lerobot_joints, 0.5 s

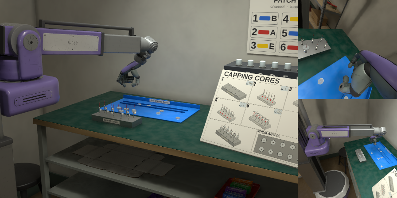R joints 5 84 213 26 -103 -121, 671 14 918, 0 -8 -100, -48 88 -7, 11, tips 17 27 104, 18 69 105, 6 36 87, -8 32 78, -18 32 70. Torso joints 703. Base. Camera -720 -1119 1341, 78 57 -26, 59 -81 0
{"j1.pos": 5.0, "j2.pos": 83.6, "j3.pos": 213.4, "j4.pos": 26.4, "j5.pos": -103.4, "j6.pos": -121.1, "grip.pos": 12, "thumb_x.pos": 17.2, "thumb_y.pos": 26.6, "thumb_z.pos": 104.1, "index_x.pos": 17.6, "index_y.pos": 68.9, "index_z.pos": 105.2, "middle_x.pos": 6.3, "middle_y.pos": 36.0, "middle_z.pos": 87.0, "ring_x.pos": -8.5, "ring_y.pos": 31.7, "ring_z.pos": 77.9, "little_x.pos": -18.0, "little_y.pos": 32.1, "little_z.pos": 69.9, "t1.pos": 703.4, "forward.pos": 0.0, "left.pos": 0.0, "turn_left.pos": 0.0}

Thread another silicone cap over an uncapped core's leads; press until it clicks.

{"j1.pos": 4.9, "j2.pos": 82.4, "j3.pos": 234.6, "j4.pos": 27.9, "j5.pos": -107.3, "j6.pos": -130.0, "grip.pos": 12, "thumb_x.pos": 17.2, "thumb_y.pos": 26.4, "thumb_z.pos": 104.2, "index_x.pos": 17.6, "index_y.pos": 68.5, "index_z.pos": 105.0, "middle_x.pos": 6.2, "middle_y.pos": 36.2, "middle_z.pos": 86.4, "ring_x.pos": -8.5, "ring_y.pos": 31.5, "ring_z.pos": 77.5, "little_x.pos": -17.6, "little_y.pos": 32.2, "little_z.pos": 70.3, "t1.pos": 703.4, "forward.pos": 0.1, "left.pos": -0.3, "turn_left.pos": 0.0}
